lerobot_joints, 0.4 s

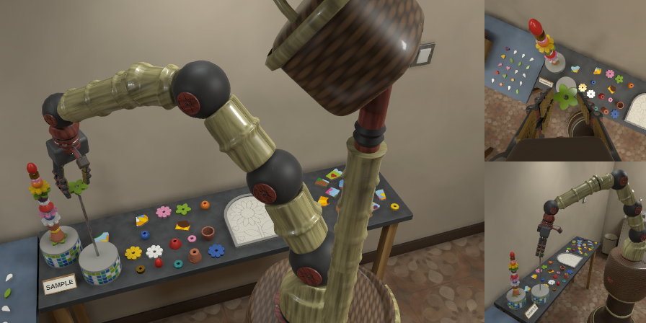R joints 7 29 3 85 -6 52 25, 732 -103 1135, 18 -10 -98, -49 -87 0, 52. Torso joints 265. Base. Camera -21 705 2047, 24 -73 -64, -95 -30 -1
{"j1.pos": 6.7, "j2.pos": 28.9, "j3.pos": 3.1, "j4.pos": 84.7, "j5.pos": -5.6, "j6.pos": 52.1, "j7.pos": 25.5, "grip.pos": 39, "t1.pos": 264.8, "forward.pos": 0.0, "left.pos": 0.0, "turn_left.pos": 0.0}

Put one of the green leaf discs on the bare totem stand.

{"j1.pos": 6.6, "j2.pos": 28.8, "j3.pos": 4.0, "j4.pos": 86.0, "j5.pos": -6.4, "j6.pos": 49.3, "j7.pos": 26.3, "grip.pos": 32, "t1.pos": 264.8, "forward.pos": 0.2, "left.pos": 0.1, "turn_left.pos": 0.0}
